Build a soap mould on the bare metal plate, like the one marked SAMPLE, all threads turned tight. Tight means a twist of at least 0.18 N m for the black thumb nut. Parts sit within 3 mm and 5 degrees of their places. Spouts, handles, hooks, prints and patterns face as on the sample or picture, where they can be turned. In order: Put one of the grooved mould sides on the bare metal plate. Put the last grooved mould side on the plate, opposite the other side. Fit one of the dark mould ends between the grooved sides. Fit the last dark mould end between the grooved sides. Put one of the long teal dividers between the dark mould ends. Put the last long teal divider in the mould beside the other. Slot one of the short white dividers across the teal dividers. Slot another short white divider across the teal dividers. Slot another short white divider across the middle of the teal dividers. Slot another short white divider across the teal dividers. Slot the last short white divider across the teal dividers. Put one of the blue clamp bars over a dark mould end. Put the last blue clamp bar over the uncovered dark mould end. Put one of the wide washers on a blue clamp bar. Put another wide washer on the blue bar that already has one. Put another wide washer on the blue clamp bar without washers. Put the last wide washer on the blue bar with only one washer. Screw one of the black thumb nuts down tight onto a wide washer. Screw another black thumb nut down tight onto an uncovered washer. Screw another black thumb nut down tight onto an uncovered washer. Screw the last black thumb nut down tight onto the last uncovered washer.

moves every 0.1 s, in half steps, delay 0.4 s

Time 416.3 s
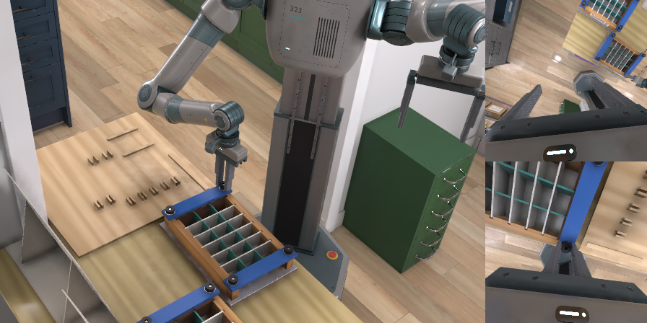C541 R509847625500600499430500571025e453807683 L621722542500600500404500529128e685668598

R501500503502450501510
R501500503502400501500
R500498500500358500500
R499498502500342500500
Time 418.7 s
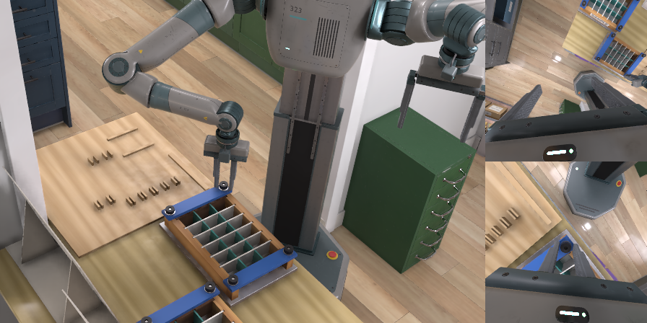C541 R510847625500600500599500484035e431768656 L621722542500600500404500529128e685668598

R501500503500664500492
R501500503500664500500
R501500503500664500500
R501500503500664500500
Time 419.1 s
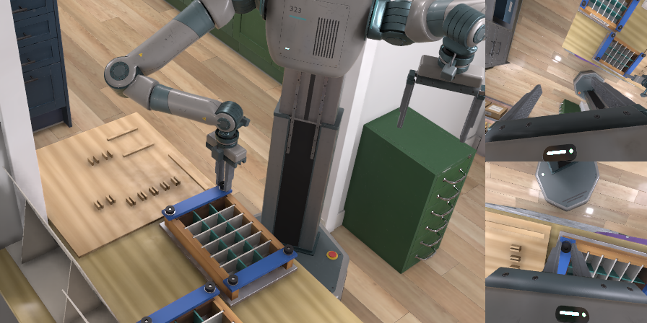C541 R509847625500600500560500420025e432774660 L621722542500600500404500529128e685668598

R501500503500664500500
R501500503500664500500e532554537
R501500503500664500500
R501500503500662500500
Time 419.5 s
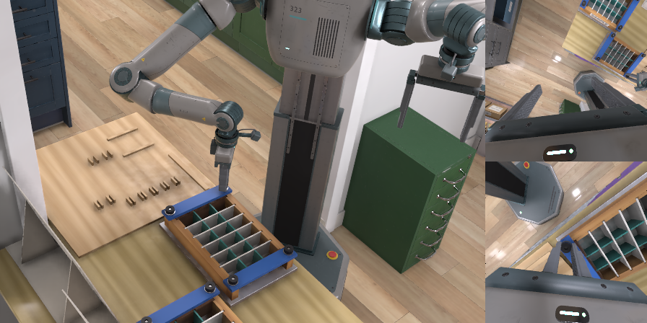C541 R509847625500600500475500403025e435783667 L621722542500600500404500529128e685668598

R501500503500662500500
R501500503500662500500
R501500503500664500500
R501500503500656500500
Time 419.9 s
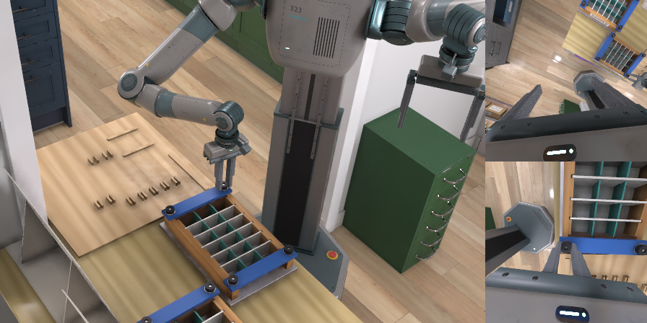C541 R509847625500600500409500459025e440792673 L621722542500600500404500529128e685668598

R501500503500614500500
R501500503500566500500
hold
hold
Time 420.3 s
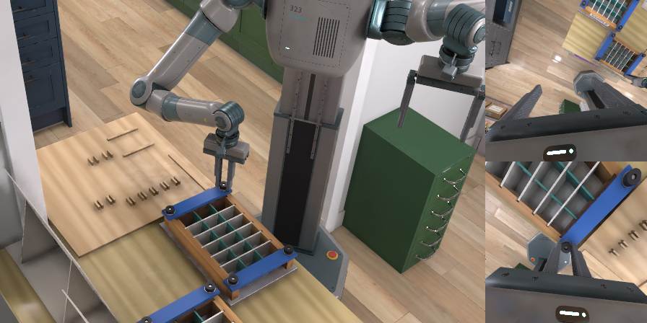C541 R509847625500600500411500545025e448802680 L621722542500600500404500529128e685667598

hold
hold
R501500503500450500510
R501500503500400500500
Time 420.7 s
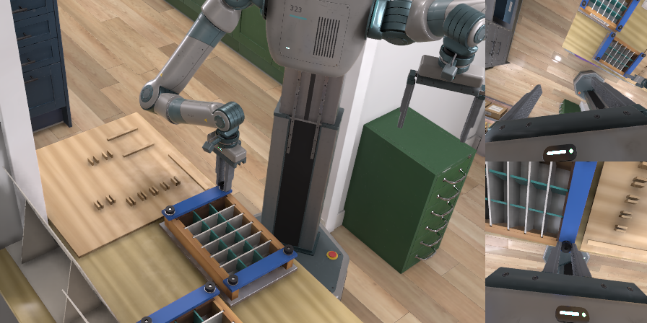C541 R509847625500600500435500576025e455808684 L621722542500600500404500529128e685667598

R499500502499358502500
R499498502500344500500
R496498502500340500500
R498498503500338500500
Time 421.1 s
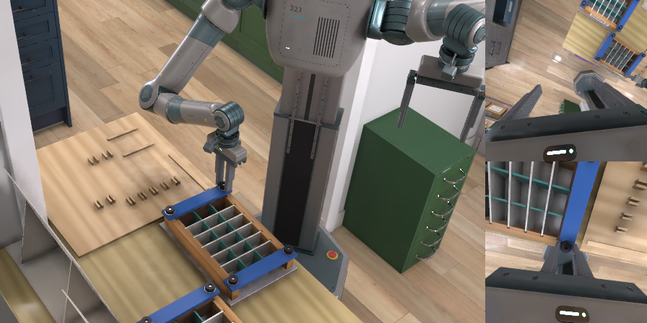C541 R510848625500600500427500568035e454808684 L621722542500600500404500529128e685668598

R500498504500338500500
R501498503500338500500
R501498503501338498500
R499498502501338498500
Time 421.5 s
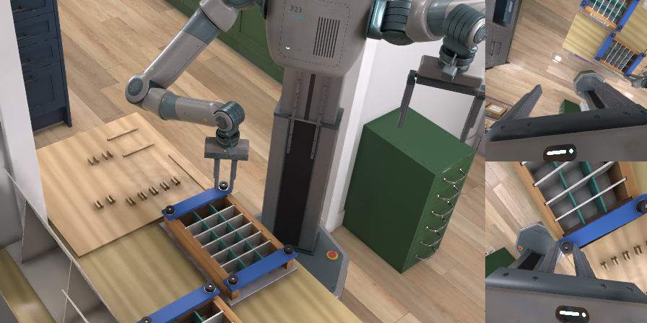C541 R510848625500600499400500491035e445798677 L621722542500600500404500529128e685667598

R499498502501338498500
R499498502500338500500
R499498502500338500500
R499498502500336500500
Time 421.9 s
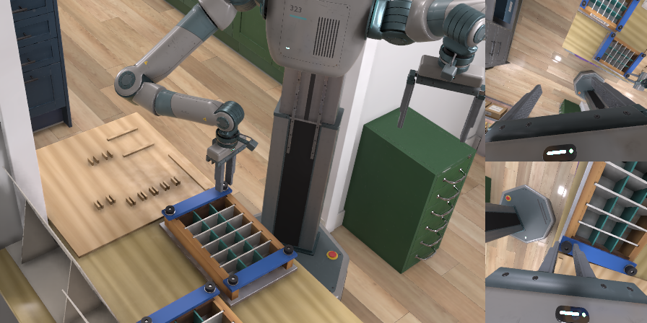C541 R510848625500600499436499424035e438788671 L621722542500600500404500529128e685667598

R498498503500336500500
R500498504500338500500
R501498503500338500500
R501498503500354500500
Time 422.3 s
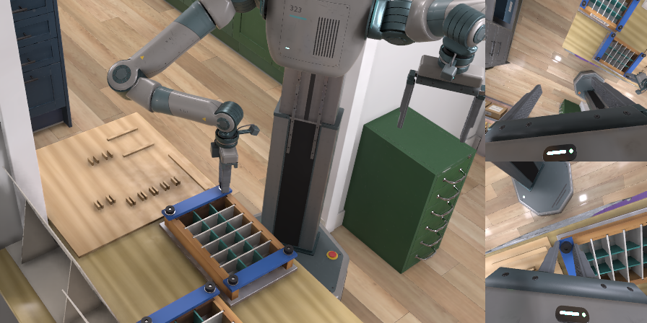C541 R510848625500600500519500402035e434779664 L621722542500600500404500529128e685667598

R499498502500436500500
R499498502501532498483
R500500504501610498500
R500500504500646500500
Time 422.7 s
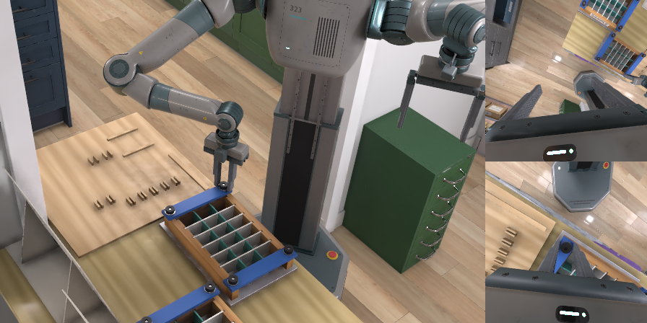C541 R509848625500600500593500463035e432771658 L621722542500600500404500529128e685667598

R501500503500660500500
R501500503500662500500
R501500503500664500492
R501500503500664500500e517552535
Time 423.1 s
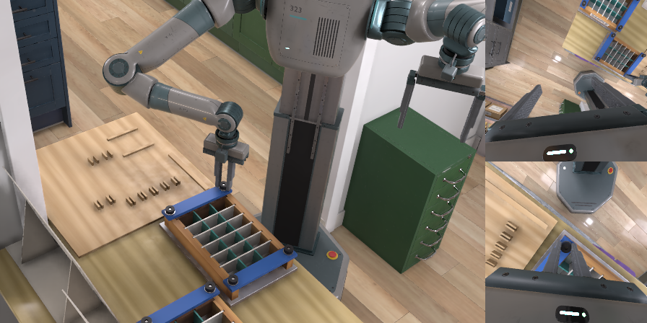C541 R509847625500600500588500453025e432770657 L621722542500600500404500529128e685668598

R501500503500664500500
R501500503500664500500
R501500503500664500500
R501500503500664500500
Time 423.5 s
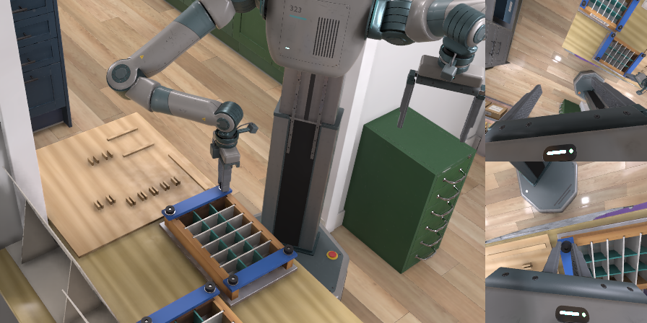C541 R509848625500600500519500402025e434778664 L621722542500600500404500529128e685667598

R501500503500662500500
R501500503500662500500
R501500503500662500500
R501500503500664500500
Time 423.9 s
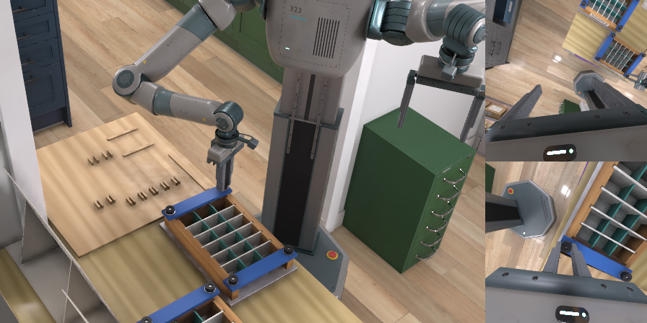C541 R509848625500600500436500424025e437787669 L621722542500600500404500529128e685668598

R501500503500664500500
R501500503500656500500
R501500503500614500500
R501500503500566500500
